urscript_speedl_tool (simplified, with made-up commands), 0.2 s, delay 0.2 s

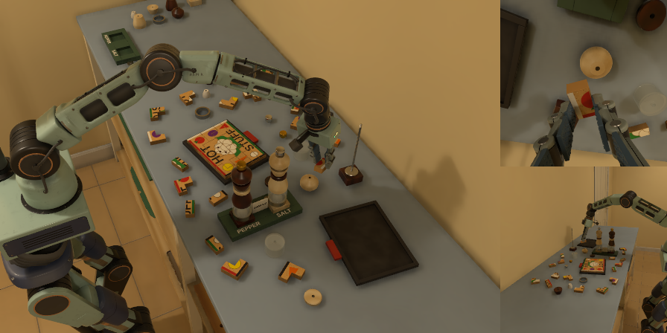R 202 1009 1012, 19 96 23, -83 3 56, 25. Base. Camera 1135, 0 72 70, 100 0 0

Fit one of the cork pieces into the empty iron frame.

speedl(in_tool([0.030, -0.181, 0.031, 0.26, -0.17, 0.64]), a=5)
rq_move(218)
set_base([0.000, 0.000, 0.00])
